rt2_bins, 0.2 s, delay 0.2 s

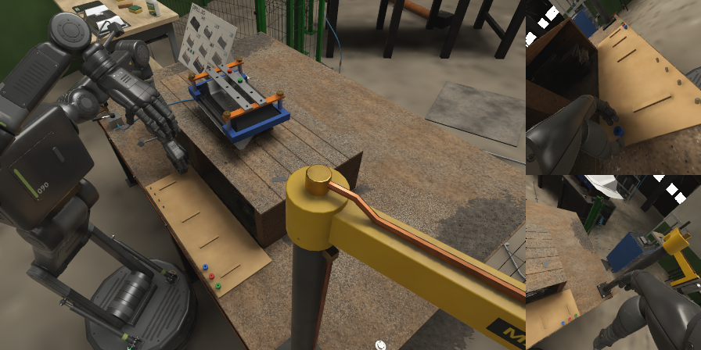R 430 71 639, 0 0 -100, 100 0 0, 96, tips 15 -12 123, 21 106 124, 4 106 125, -13 107 122, -28 104 102. L 116 460 25, 0 0 -100, -92 38 0, 31, tips 15 -24 124, 23 -70 126, 7 -70 126, -10 -40 66, -21 -39 59. Base. Camera 885 -399 1090, -27 63 -73, 94 33 -5

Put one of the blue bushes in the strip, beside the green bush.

0 128 128 128 128 128 128 0 128 128 128 128 128 128 128 128 128 128 128 128 128 128 128 128 128 128 128 128 128 172 128 128 128 128 128 128 128 128 128 128 128 128 128 128 128 128 128 128
